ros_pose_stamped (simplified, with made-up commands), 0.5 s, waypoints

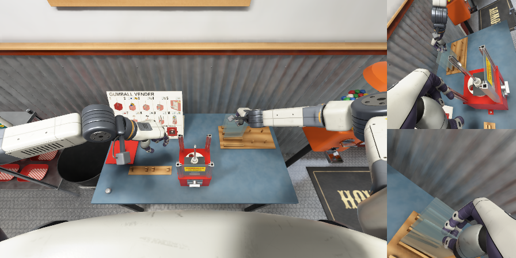R 620 -245 183, 6 0 -100, 100 0 6, 0, tips 15 39 124, 24 51 125, 6 53 125, -10 40 60, -21 40 54. L 379 125 368, 0 0 -100, -49 87 0, 20, tips 15 -23 124, 15 -71 125, 6 -44 74, -10 -40 66, -21 -39 59. Base. Head 0 56. Camera 121 0 864, 56 0 -83, 0 -100 0
right_pose: {position: {x: 0.6198, y: -0.2451, z: 0.1830}, orientation: {x: 0.705, y: 0.708, z: 0.018, w: 0.022}}
right_gripper: {position: 0.0000}
right_thumb: {thumb_x: 0.0151, thumb_y: 0.0387, thumb_z: 0.1238}
right_index: {index_x: 0.0244, index_y: 0.0515, index_z: 0.1251}
right_middle: {middle_x: 0.0064, middle_y: 0.0528, middle_z: 0.1248}
right_ring: {ring_x: -0.0096, ring_y: 0.0398, ring_z: 0.0598}
right_little: {little_x: -0.0210, little_y: 0.0396, little_z: 0.0538}
left_pose: {position: {x: 0.3790, y: 0.1251, z: 0.3682}, orientation: {x: -0.255, y: 0.967, z: 0.000, w: 0.000}}
left_gripper: {position: 0.0199}
left_thumb: {thumb_x: 0.0149, thumb_y: -0.0226, thumb_z: 0.1243}
left_index: {index_x: 0.0150, index_y: -0.0714, index_z: 0.1249}
left_middle: {middle_x: 0.0064, middle_y: -0.0436, middle_z: 0.0743}
left_ring: {ring_x: -0.0096, ring_y: -0.0401, ring_z: 0.0656}
left_little: {little_x: -0.0213, little_y: -0.0393, little_z: 0.0592}
base: {forward: 0.0000, left: 0.0000, turn_left: 0.000}
head: {pan: -0.002, tilt: 0.977}

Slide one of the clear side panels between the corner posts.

right_pose: {position: {x: 0.5808, y: -0.2132, z: 0.2535}, orientation: {x: 0.579, y: 0.814, z: -0.039, w: -0.003}}
right_thumb: {thumb_x: 0.0171, thumb_y: 0.0507, thumb_z: 0.1198}
right_index: {index_x: 0.0225, index_y: 0.0451, index_z: 0.1225}
right_middle: {middle_x: 0.0063, middle_y: 0.0478, middle_z: 0.1219}
right_ring: {ring_x: -0.0101, ring_y: 0.0412, ring_z: 0.0570}
right_little: {little_x: -0.0211, little_y: 0.0410, little_z: 0.0517}
left_pose: {position: {x: 0.3789, y: 0.1253, z: 0.3683}, orientation: {x: -0.255, y: 0.967, z: 0.000, w: 0.000}}
left_thumb: {thumb_x: 0.0150, thumb_y: -0.0224, thumb_z: 0.1243}
left_index: {index_x: 0.0149, index_y: -0.0710, index_z: 0.1248}
left_middle: {middle_x: 0.0061, middle_y: -0.0440, middle_z: 0.0740}
left_ring: {ring_x: -0.0096, ring_y: -0.0401, ring_z: 0.0652}
left_little: {little_x: -0.0207, little_y: -0.0395, little_z: 0.0594}
base: {forward: 0.0000, left: -0.0002, turn_left: 0.000}
head: {pan: -0.003, tilt: 0.977}
